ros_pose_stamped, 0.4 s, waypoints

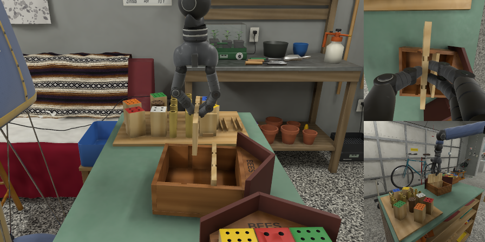R 767 -215 1050, 4 3 -100, 99 -10 3, 6, tips 0 -14 176, 15 15 177, -15 15 177. Base. Camera 719 -958 1319, 1 92 -38, 100 -1 0
pose: {position: {x: 0.7671, y: -0.2152, z: 1.0498}, orientation: {x: -0.742, y: -0.670, z: -0.024, w: 0.001}}
gripper: {position: 0.0057}
thumb: {thumb_x: 0.0000, thumb_y: -0.0137, thumb_z: 0.1756}
index: {index_x: 0.0152, index_y: 0.0145, index_z: 0.1772}
middle: {middle_x: -0.0152, middle_y: 0.0145, middle_z: 0.1774}
base: {forward: 0.0000, left: 0.0000, turn_left: 0.000}

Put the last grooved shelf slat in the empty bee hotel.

pose: {position: {x: 0.7439, y: -0.2790, z: 1.0362}, orientation: {x: -0.747, y: -0.665, z: -0.022, w: 0.002}}
gripper: {position: 0.0000}
thumb: {thumb_x: 0.0000, thumb_y: 0.0101, thumb_z: 0.1636}
index: {index_x: 0.0152, index_y: -0.0043, index_z: 0.1683}
middle: {middle_x: -0.0152, middle_y: -0.0054, middle_z: 0.1685}
base: {forward: 0.0002, left: -0.0001, turn_left: 0.000}
